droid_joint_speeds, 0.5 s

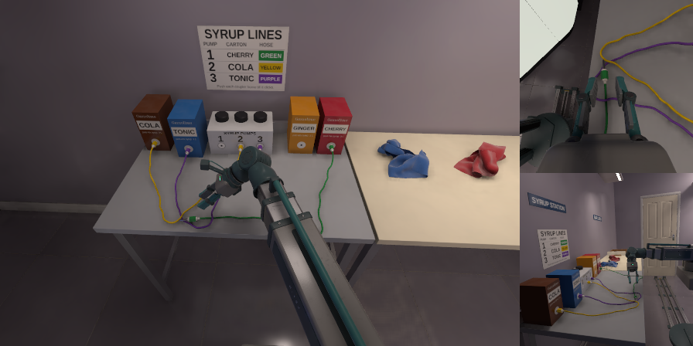R joints -23 96 45 32 46 -83 105, 523 371 921, -9 73 -68, 99 12 0, 30. Torso joints 530. Base. Head 2 44. Camera 37 173 1523, 72 3 -70, 4 -100 0

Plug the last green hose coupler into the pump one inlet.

[-0.13, -0.16, 0.013, 0.013, 0.01, 0.14, -0.09, 0.68, 0.000, 0.000, 0.000, 0.000, 0.00, 0.00]
